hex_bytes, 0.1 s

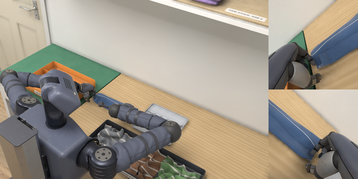R 9 1158 1199, 10 98 19, 46 -21 86, 12, tips 15 27 124, 15 66 125, 6 43 74, -10 40 66, -22 40 58. L -204 1158 1350, 12 98 17, -57 21 -79, 12, tips 15 -28 124, 15 -66 126, 7 -43 74, -10 -40 66, -22 -40 59. Camera 1183, 3 62 78, 100 -5 0

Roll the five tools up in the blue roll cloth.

8008008008018037F3DF98008008008008008008008008008008008008008008007FF7FE7FA7F2800800E0D800800800800800800800800800800800800800800800
